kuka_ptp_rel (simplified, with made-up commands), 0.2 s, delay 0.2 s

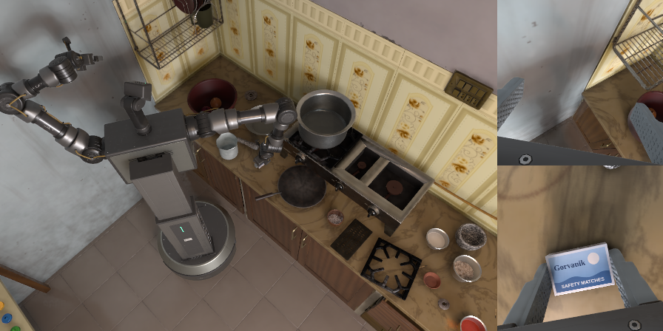R joints 28 95 -125 118 22 -14 -129, 99 -515 816, 25 14 -96, 47 -88 -1, 57. L joints 166 34 -98 118 -80 25 -10, 422 193 1515, 74 -10 -66, -14 -99 0, 110. Torso joints 824. Base. Camera -1011 -311 2692, 51 -6 -86, -22 -97 -6

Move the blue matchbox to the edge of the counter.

R: PTP_REL {A1 0.02, A2 0.00, A3 0.05, A4 -0.01, A5 -0.09, A6 0.00, A7 0.04}
R: GRIP(70.4)
L: PTP_REL {A1 -0.05, A2 -0.02, A3 -0.03, A4 -0.04, A5 0.02, A6 -0.04, A7 -0.03}
